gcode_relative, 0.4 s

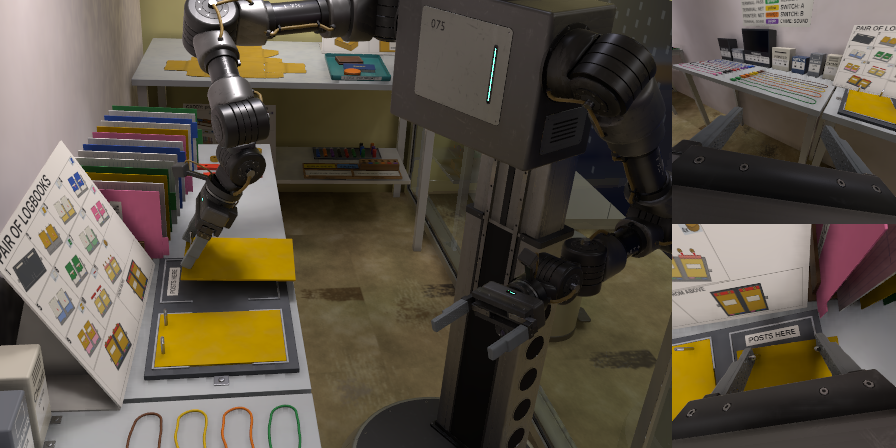R 563 -233 920, 40 -26 -88, -48 -88 4, 85. L 360 289 949, 99 1 -17, -2 -98 -18, 110. Base. Camera 1116 895 1616, -56 -69 -46, -79 61 5

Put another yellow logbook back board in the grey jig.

T1 G91 G1 X33.0 Y3.0 Z-10.7 A0.5 B0.4 C0.0 S70.0
